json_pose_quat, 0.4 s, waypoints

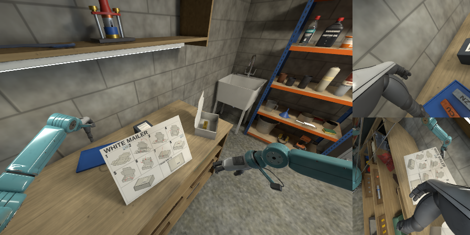R 429 -151 152, 21 0 -98, -1 100 0, 67, tips 16 6 124, 21 87 125, 4 88 125. L 496 589 201, 15 8 -99, -80 -57 -16, 96, tips 15 12 123, 21 -105 124, 4 -106 125. Base. Head 11 37. Camera 114 17 674, 78 16 -61, 20 -98 0
{"right": {"position": [0.429, -0.151, 0.152], "rotation": [0.105, -0.006, 0.994, -0.002], "gripper": 0.067, "thumb": [0.016, 0.006, 0.124], "index": [0.021, 0.087, 0.125], "middle": [0.004, 0.088, 0.125]}, "left": {"position": [0.496, 0.589, 0.201], "rotation": [0.068, -0.886, 0.457, -0.048], "gripper": 0.096, "thumb": [0.015, 0.012, 0.123], "index": [0.021, -0.105, 0.124], "middle": [0.004, -0.106, 0.125]}, "base": [0.000, 0.000, 0.000], "head": [0.201, 0.650]}

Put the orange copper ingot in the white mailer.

{"right": {"position": [0.430, -0.151, 0.152], "thumb": [0.016, 0.005, 0.124], "middle": [0.004, 0.087, 0.125]}, "left": {"position": [0.499, 0.564, 0.053], "rotation": [-0.009, -0.888, 0.460, -0.015], "thumb": [0.015, 0.012, 0.124], "index": [0.021, -0.105, 0.125]}, "head": [0.200, 0.652]}
